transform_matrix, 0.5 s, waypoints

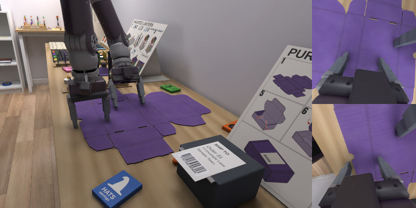R 353 -23 14, 5 0 -100, 100 1 5, 81. L 496 54 20, 1 -53 -84, -100 -1 0, 89. Base. Camera 267 -589 318, 42 81 -40, 90 -44 6
right matrix: -0.006 0.999 0.050 0.353 1.000 0.006 0.000 -0.023 -0.001 0.050 -0.999 0.014; gripper: 0.081
left matrix: 0.010 -1.000 0.006 0.496 -0.845 -0.012 -0.535 0.054 0.535 0.000 -0.845 0.020; gripper: 0.089
base: 0.000 0.000 0.000

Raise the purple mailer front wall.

right matrix: -0.003 0.998 0.057 0.369 1.000 0.003 -0.006 -0.023 -0.006 0.057 -0.998 0.021; gripper: 0.080
left matrix: 0.009 -1.000 0.001 0.494 -0.850 -0.008 -0.527 0.052 0.527 0.004 -0.850 0.006; gripper: 0.090
